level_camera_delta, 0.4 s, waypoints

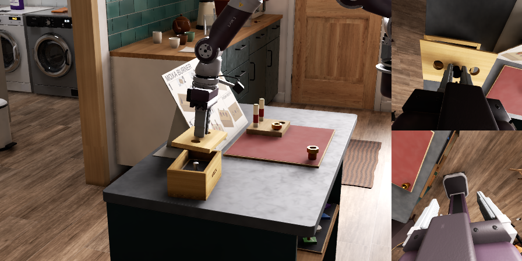R 625 356 1670, 0 100 0, 92 0 40, 94. L 9 481 1409, -10 99 -3, 32 6 95, 21. Base. Camera 1495, 0 32 95, 100 1 0

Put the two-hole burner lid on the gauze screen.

R500500499500500500500 L484520478500495501480 B500500500
